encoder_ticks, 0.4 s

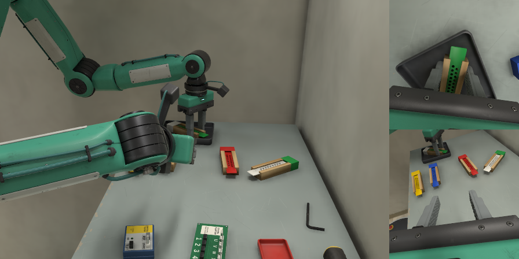R joints 25 40 -34 94 100 -58 114, 591 -156 969, 17 87 -46, 98 -19 0, 54. L joints 24 14 -15 84 19 -104 155, 607 263 844, 1 0 -100, -62 -78 0, 39. Torso joints 770. Camera 667 -887 1304, -5 93 -37, 100 6 2
2337,2505,1658,3116,3188,1388,3351,54,2322,2206,1879,3003,2264,870,3808,39,770

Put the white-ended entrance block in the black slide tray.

2337,2505,1658,3116,3188,1388,3351,54,2322,2206,1878,3001,2263,872,3808,54,769
